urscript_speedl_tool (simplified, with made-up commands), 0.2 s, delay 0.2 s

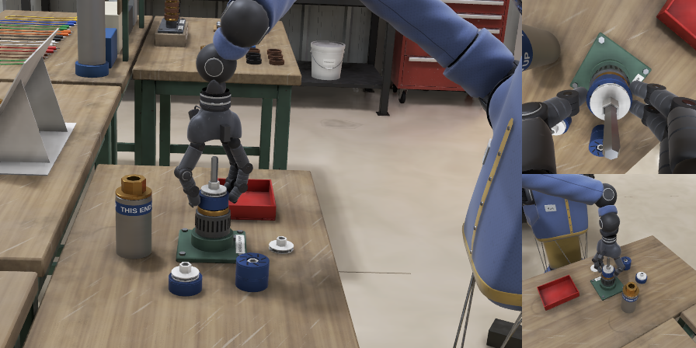R -67 628 1620, 0 100 0, 85 0 53, 56, tips 0 -41 177, 15 37 178, -15 39 178. Camera 750, 2 34 94, 100 -5 0

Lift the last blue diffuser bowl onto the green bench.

speedl(in_tool([0.001, 0.001, -0.127, 0.00, 0.00, 0.00]), a=5)
rq_move(190)
set_thumb([0.000, 0.012, -0.003])
set_index([0.000, -0.008, -0.003])
set_middle([0.000, -0.007, -0.003])
